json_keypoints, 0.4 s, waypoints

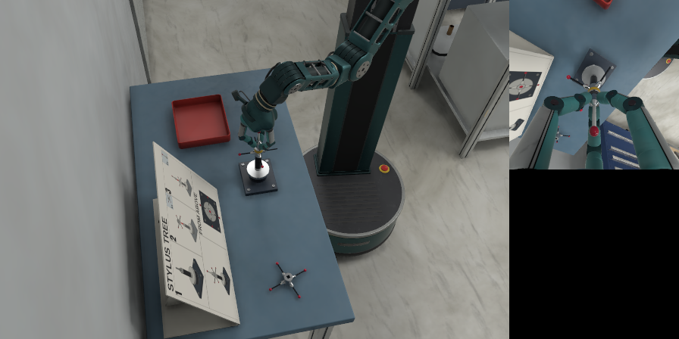R 369 -437 174, -1 1 -100, -16 99 1, 10, tips 0 -13 152, 12 7 152, -12 7 151. Base. Camera 1252 -513 1254, -59 4 -81, 6 100 1
{"arm": {"points": [369.4, -437.5, 293.7, 371.2, -451.6, 173.6, 366.3, -421.9, 173.8], "thumb": [0.0, -13.2, 151.9], "index": [11.5, 6.7, 151.8], "middle": [-11.8, 6.8, 151.4]}, "base": [0.0, 0.0, 0.000]}

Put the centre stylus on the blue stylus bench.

{"arm": {"points": [368.7, -437.2, 296.3, 372.8, -446.2, 176.3, 365.3, -427.7, 176.3], "thumb": [0.0, 0.5, 144.3], "index": [-5.6, -3.1, 140.5], "middle": [5.0, -3.1, 140.7]}}
